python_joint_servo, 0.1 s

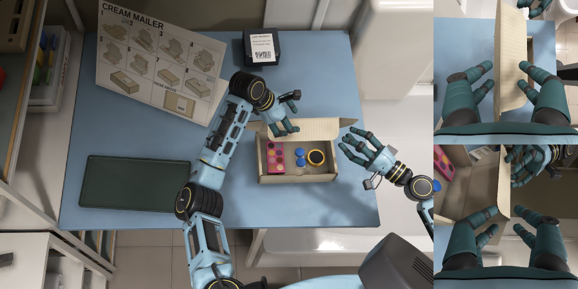R joints -1 33 -13 110 107 -29 -75, 527 -118 1060, 65 76 0, -4 3 100, 25, tips 18 -20 131, 19 21 131, -19 21 131, -19 -21 131. L joints 58 15 -34 70 71 -95 37, 576 45 1075, 1 -58 -82, -100 -2 1, 41, tips 19 29 131, 19 -29 131, -19 -29 131, -19 30 131. Torso joints 783. Base. Camera 12 248 2159, 41 0 -91, -1 -100 0
right.servo_j([-0.023, 0.584, -0.226, 1.920, 1.868, -0.500, -1.317])
right.gripper.move(0.025)
right.move_thumb(0.018, -0.020, 0.131)
right.move_index(0.019, 0.021, 0.131)
right.move_middle(-0.019, 0.021, 0.131)
right.move_ring(-0.019, -0.021, 0.131)
left.servo_j([1.018, 0.258, -0.601, 1.221, 1.240, -1.659, 0.649])
left.gripper.move(0.041)
left.move_thumb(0.019, 0.029, 0.131)
left.move_index(0.019, -0.029, 0.131)
left.move_middle(-0.019, -0.029, 0.131)
left.move_ring(-0.019, 0.030, 0.131)
torso.move(0.783)
base.move(0.000, 0.000, 0.000)

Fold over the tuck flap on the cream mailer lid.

right.servo_j([-0.009, 0.628, -0.245, 1.935, 1.839, -0.471, -1.226])
right.move_index(0.019, 0.020, 0.131)
right.move_ring(-0.019, -0.021, 0.130)
left.servo_j([1.010, 0.259, -0.603, 1.219, 1.235, -1.648, 0.640])
left.gripper.move(0.042)
left.move_thumb(0.019, 0.029, 0.132)
left.move_middle(-0.019, -0.029, 0.132)
left.move_ring(-0.019, 0.028, 0.132)
